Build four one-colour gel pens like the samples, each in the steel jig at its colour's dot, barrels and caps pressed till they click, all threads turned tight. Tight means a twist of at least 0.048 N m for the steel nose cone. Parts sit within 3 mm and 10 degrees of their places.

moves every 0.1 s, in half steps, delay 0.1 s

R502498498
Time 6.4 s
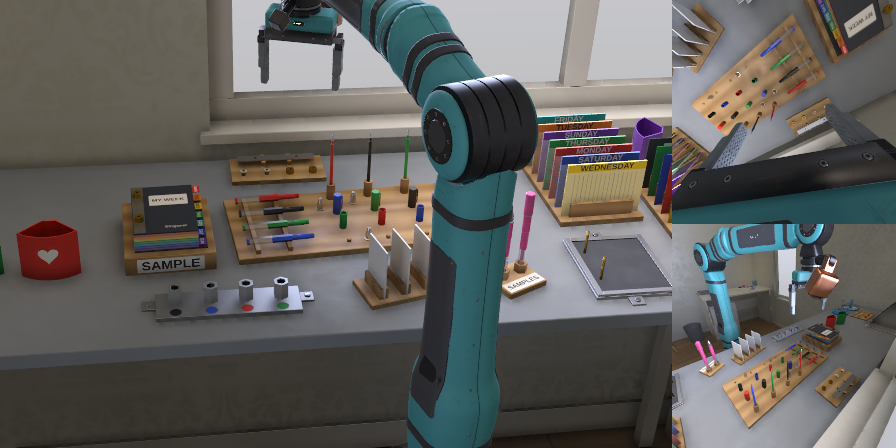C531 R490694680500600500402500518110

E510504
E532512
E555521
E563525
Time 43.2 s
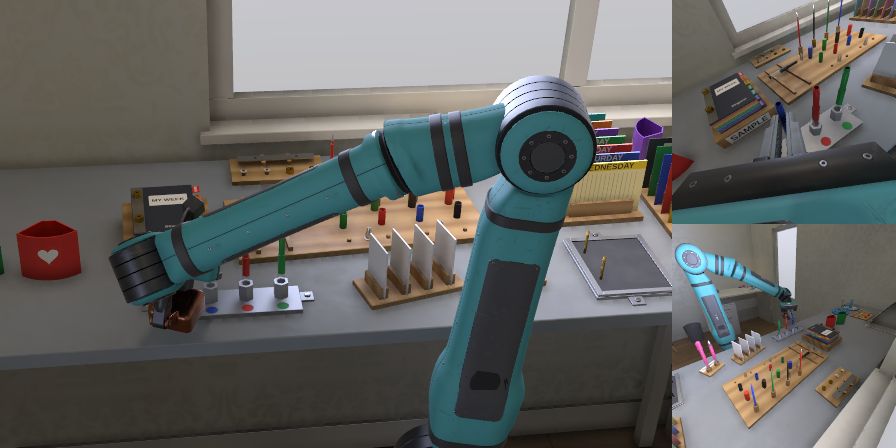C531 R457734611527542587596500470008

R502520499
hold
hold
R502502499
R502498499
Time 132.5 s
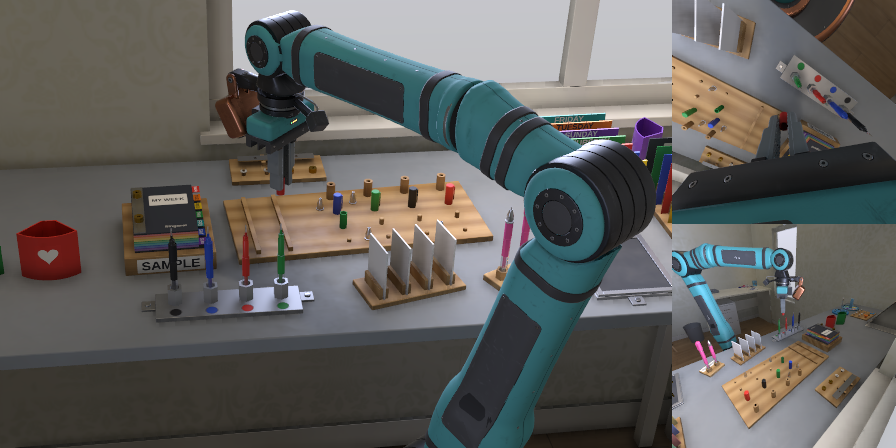C531 R482712624501600501442501419012

R434514429
R458534456
R480534480
hold
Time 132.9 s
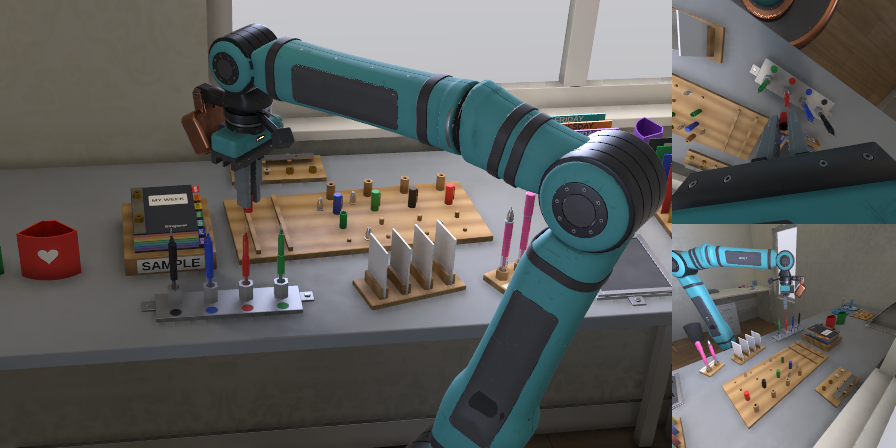C531 R472715614501600500440501420012

R498508497
hold
hold
hold
R499510498
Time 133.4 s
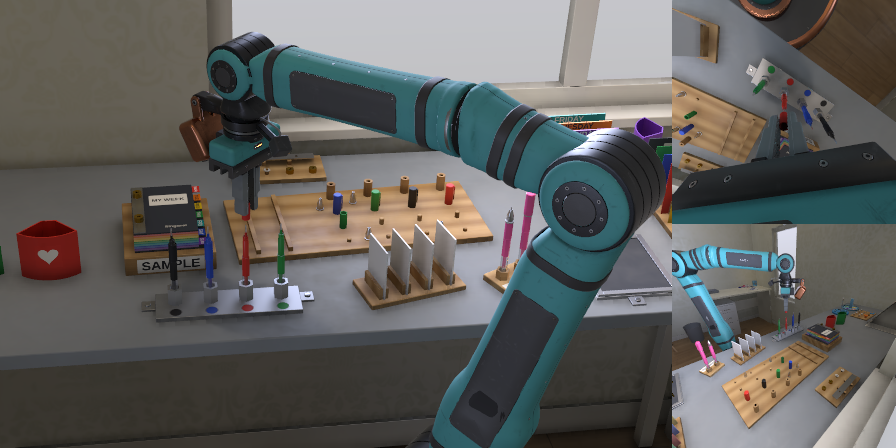C531 R471717613500600500440500420012

R499522498
R499532498
R499534498
R499528498
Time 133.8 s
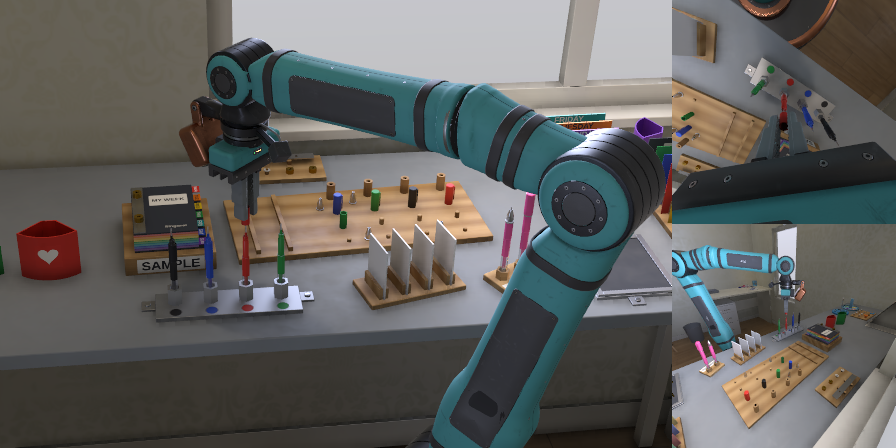C531 R471720613500600500440500420012

R499520498
R500514497
R500510497
R500508497
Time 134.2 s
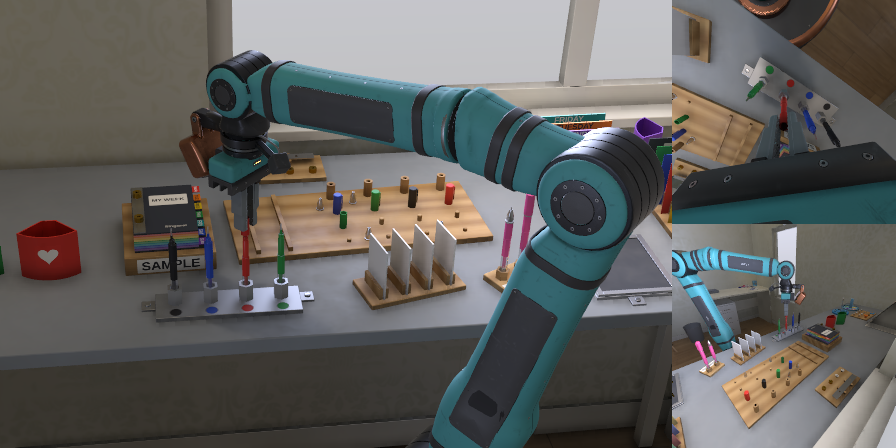C531 R471724613500600500440500420012

R502508499
hold
hold
R499500498
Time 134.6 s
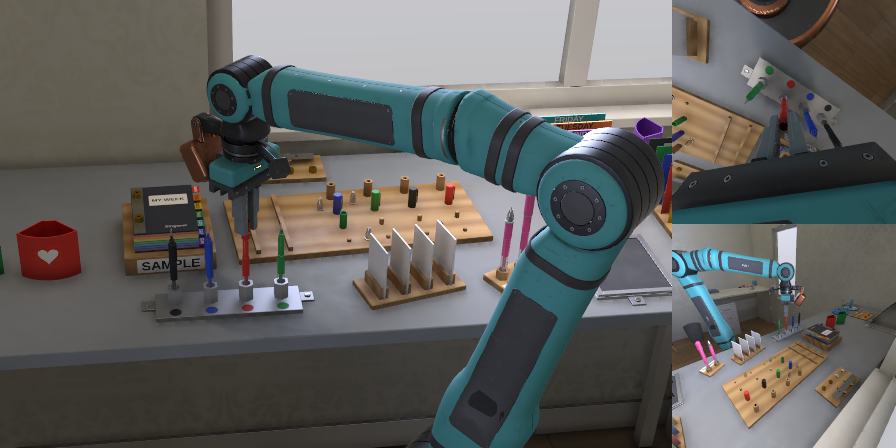C531 R471726613500600500440500420012

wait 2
R500498497
R500500497
R500518497
R500536497
